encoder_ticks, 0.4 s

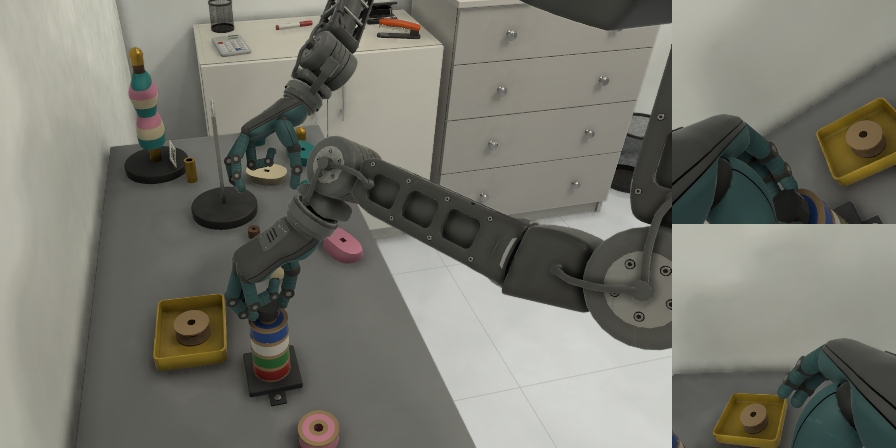R joints -7 63 -48 126 -16 -33 118, 364 -155 201, 16 63 -76, 97 -24 0, 68, tips 15 5 125, 24 88 125, 6 88 125, -10 40 66. L joints 16 25 -63 105 -10 -74 69, 416 45 136, 1 1 -100, -100 -2 -1, 25, tips 16 -26 124, 24 -65 125, 6 -67 125, -10 -40 64. Torso joints 576. Base. Camera 517 650 702, -26 -77 -58, -95 31 0
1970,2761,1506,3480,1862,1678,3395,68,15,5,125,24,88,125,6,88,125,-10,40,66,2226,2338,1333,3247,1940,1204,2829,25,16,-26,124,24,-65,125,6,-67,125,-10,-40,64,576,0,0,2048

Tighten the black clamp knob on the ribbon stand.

1969,2763,1507,3482,1862,1677,3396,68,15,5,124,24,89,125,6,89,125,-10,40,65,2418,2496,1186,3239,2359,1565,2315,9,18,-53,114,22,-51,121,6,-51,120,-10,-40,60,576,0,0,2048
